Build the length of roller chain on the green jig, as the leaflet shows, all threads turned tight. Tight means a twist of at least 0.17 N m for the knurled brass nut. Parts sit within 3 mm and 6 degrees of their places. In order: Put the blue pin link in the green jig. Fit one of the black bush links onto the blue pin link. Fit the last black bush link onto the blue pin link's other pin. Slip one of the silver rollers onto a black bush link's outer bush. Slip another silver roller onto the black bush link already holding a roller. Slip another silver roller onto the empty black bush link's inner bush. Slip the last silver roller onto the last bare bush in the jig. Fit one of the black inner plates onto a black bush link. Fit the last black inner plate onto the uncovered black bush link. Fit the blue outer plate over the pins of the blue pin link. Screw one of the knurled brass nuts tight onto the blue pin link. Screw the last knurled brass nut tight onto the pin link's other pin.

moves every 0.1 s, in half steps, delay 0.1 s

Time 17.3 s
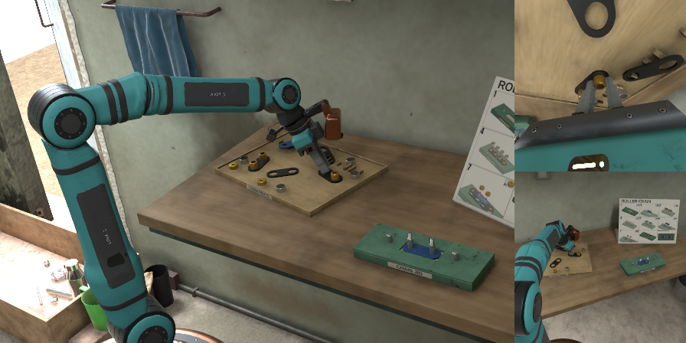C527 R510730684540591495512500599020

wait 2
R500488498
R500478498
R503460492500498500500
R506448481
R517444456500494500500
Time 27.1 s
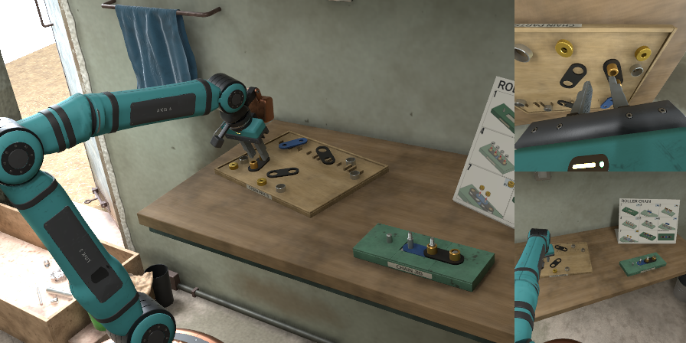C527 R466722699522593530419501558031

R480502524
hold
hold
R500498500
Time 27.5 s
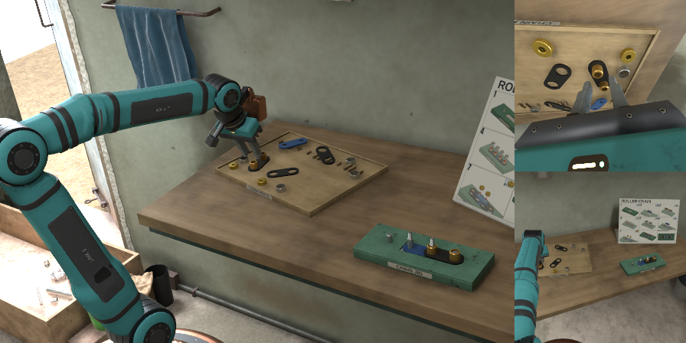C527 R463723704521592532417500556031

hold
hold
hold
R501500497
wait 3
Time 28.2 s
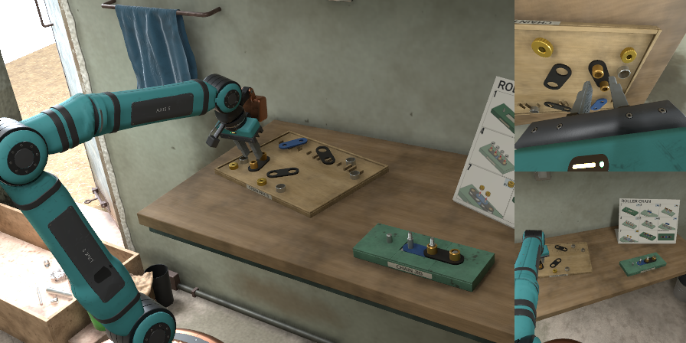C527 R463723703521592532417500556031

R499506498
R501514497
R501526497
R501532497
R499528498
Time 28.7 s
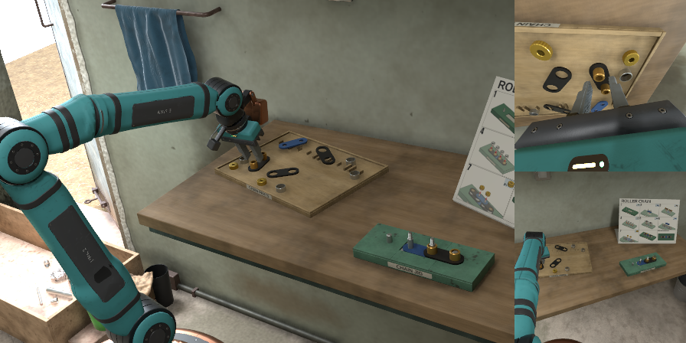C527 R463726703521592532417500556031

R499522498
hold
hold
hold
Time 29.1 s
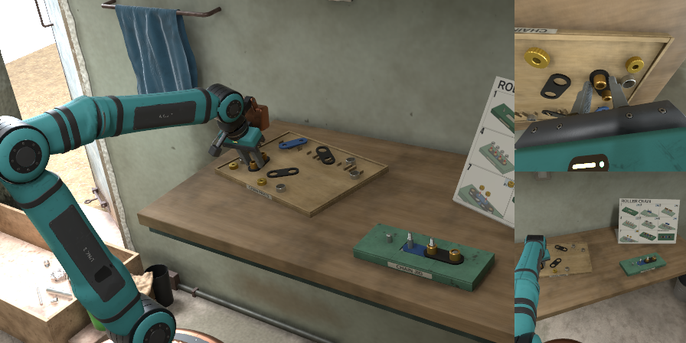C527 R463730703521592532417500556031

R497498499500500500469
hold
hold
hold
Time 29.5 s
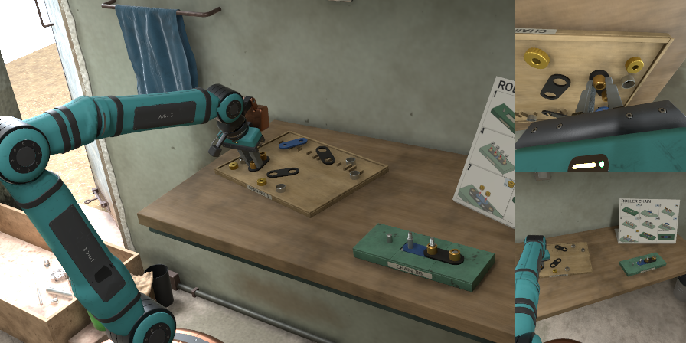C527 R463730703521592532417500556020

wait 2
R500488500
R501478497500502500500
R507462488500506500500
R514450474500510500500
R531448450500522500500
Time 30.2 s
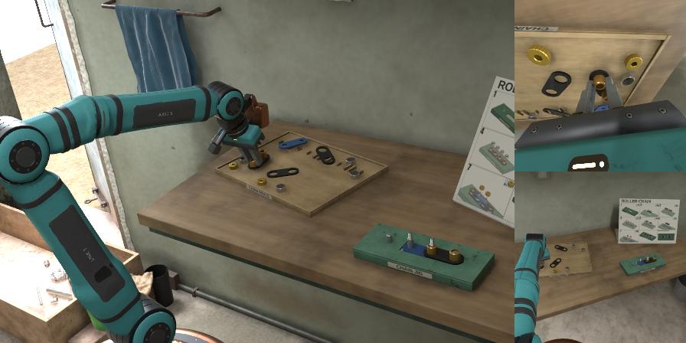C527 R464728703521592531418500557020

R547452425500532500500
R561460404499542498500
R568466394499546498500
R571470389499548499500
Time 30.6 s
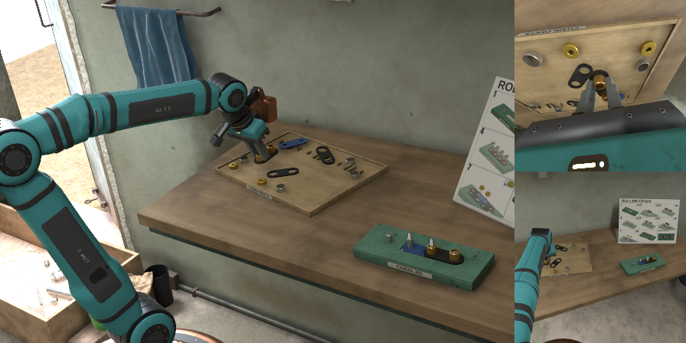C527 R469721695525593529425499566020

R574472385499550499500
R573474384498550499500
R574478383498550499500
R574480384498550499500
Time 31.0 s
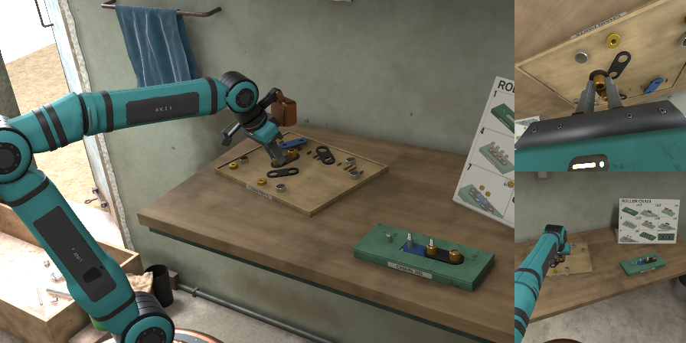C527 R482715675532593520449499586020

R575482383498550499500
R575482384499550497500
R573484383499550497500
R574486383499550498500
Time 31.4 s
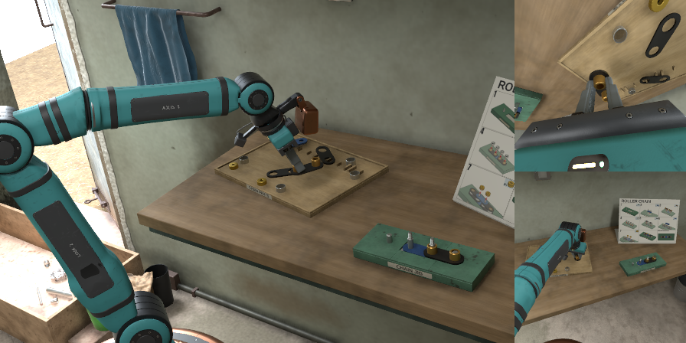C527 R495713656536593510475499597020

R575490384498552500500
R574492384498552500500
R575494383498552500500
R574496383498550500500
